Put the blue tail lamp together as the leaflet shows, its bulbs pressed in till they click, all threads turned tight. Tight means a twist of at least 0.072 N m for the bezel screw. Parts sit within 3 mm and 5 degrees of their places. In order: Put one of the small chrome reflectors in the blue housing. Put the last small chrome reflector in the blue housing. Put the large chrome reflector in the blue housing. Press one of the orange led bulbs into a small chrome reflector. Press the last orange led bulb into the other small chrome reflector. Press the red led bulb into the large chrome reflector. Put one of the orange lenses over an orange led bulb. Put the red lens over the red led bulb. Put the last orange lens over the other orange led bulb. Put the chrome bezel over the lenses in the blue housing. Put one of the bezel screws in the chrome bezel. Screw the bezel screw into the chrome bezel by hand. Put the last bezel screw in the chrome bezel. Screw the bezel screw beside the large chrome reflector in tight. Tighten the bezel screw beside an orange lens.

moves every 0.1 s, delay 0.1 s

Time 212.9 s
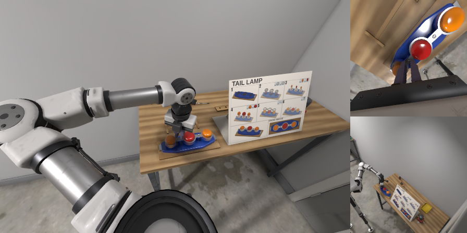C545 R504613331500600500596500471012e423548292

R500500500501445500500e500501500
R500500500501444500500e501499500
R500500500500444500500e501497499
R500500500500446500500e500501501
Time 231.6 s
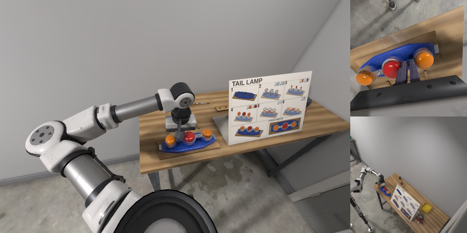C545 R504617331500600500400500500008e421572298

R500502501500557500500
R501502501500557501500
R501502501500554501510
R501502501500534500504
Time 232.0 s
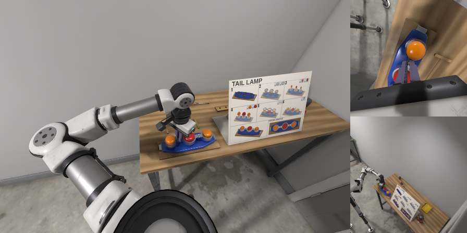C545 R504617331500600500433500574008e421574298

R501502501500513500500
hold
hold
hold
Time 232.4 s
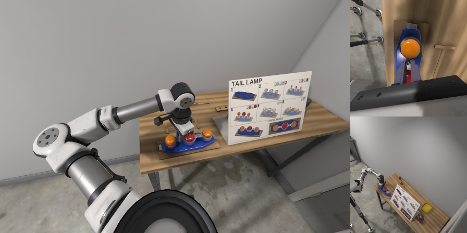C545 R504617331500600500449499586012e421575299

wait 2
R500497500500491500500
R500492500500483500500
R500490500500480500500
R500493500500477500500
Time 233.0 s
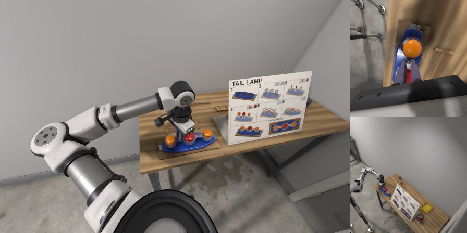C545 R504615331500600500437500577012e421574298

R500497500500465499500
R500499500500452500500
R499499500500445500500
R500500500501443500500
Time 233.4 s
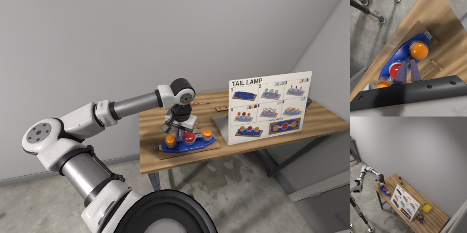C545 R504613331500600500408500540012e421569298

R500500500501443500500
R500500500500444500500
R500500500500444499500
R499500499500443499500
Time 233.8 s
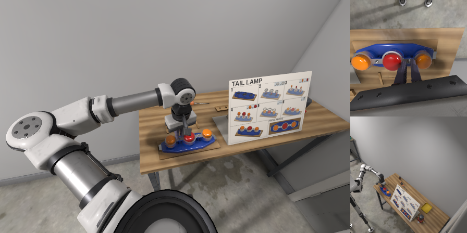C545 R504613331500600500413500450012e421561296

R499500499500443500500
R500500500501444500500
R500500500501444500500
R500500500500443500500
